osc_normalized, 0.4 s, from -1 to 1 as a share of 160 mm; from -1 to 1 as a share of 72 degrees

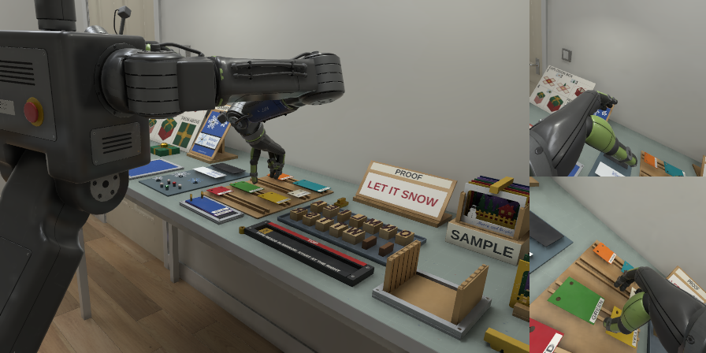R 527 -149 878, 0 0 -100, 97 -26 1, 61, tips 15 8 125, 24 85 126, 7 85 126, -10 40 66, -21 39 59. L 495 151 1175, 51 -69 -51, -86 -43 -26, 96, tips 15 12 123, 21 -106 124, 4 -106 125, -13 -107 122, -28 -104 102. Base. Camera -461 -714 1229, 83 48 -30, 51 -86 4

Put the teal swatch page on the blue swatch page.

[0.507, -0.271, -0.012, -0.002, -0.001, 0.001, -0.28, 0.000, 0.000, 0.000, 0.000, 0.000, 0.000, 0.000, 0.000, 0.000, 0.000, 0.000, 0.000, 0.000, 0.000, 0.000, 0.000, 0.000, 0.000, 0.000, 0.000, 0.000, -1.00, 0.000, 0.000, 0.000, 0.000, 0.000, 0.000, 0.000, 0.000, 0.000, 0.000, 0.000, 0.000, 0.000, 0.000, 0.000, 0.000, 0.000, 0.000]
